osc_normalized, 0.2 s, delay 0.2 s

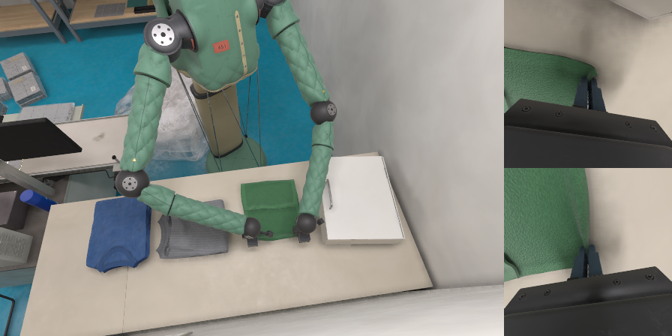R 753 -313 15, 0 0 -100, 89 -46 0, 5. L 869 -108 15, 0 0 -100, 88 -47 0, 4. Base. Camera 1005 -439 1313, -40 23 -89, 56 83 -3

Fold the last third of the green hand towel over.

[0.001, 0.002, 0.004, 0.000, 0.000, 0.000, 0.93, 0.000, 0.000, 0.000, 0.000, 0.000, 0.000, 0.95, 0.000, 0.000, 0.000]
